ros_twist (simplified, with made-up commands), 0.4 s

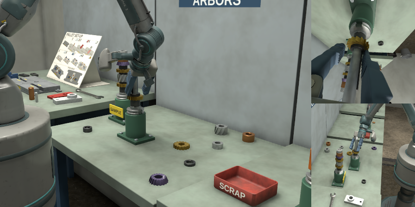R 492 150 183, 1 64 -77, -99 12 9, 48. Base. Camera -21 -1020 473, 45 85 -26, 88 -47 0

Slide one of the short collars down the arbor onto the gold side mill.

twist: {linear: {x: -0.010, y: -0.049, z: 0.046}, angular: {x: 0.00, y: 0.00, z: 0.00}}
gripper: {position: 0.048}
cmd_vel: {linear: {x: 0.000, y: 0.000}, angular: {z: 0.000}}
